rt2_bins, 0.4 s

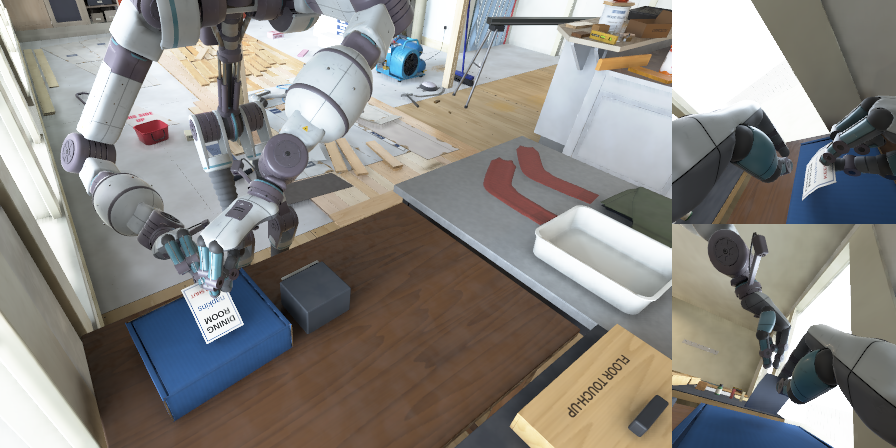R 685 -401 156, 94 5 -33, 34 -17 93, 0, tips 22 51 152, 25 66 155, 9 56 79. L 758 -383 201, 16 -30 -94, -43 83 -34, 0, tips 22 -46 153, 25 -70 155, 8 -54 93. Base. Camera 1277 -516 736, -64 47 -61, 58 82 3

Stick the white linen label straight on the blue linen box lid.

0 128 119 124 128 128 128 254 128 128 128 128 128 128 128 128 128 128 128 128 128 128 128 255 128 128 128 128 128 128 128 128 128 128 128 128
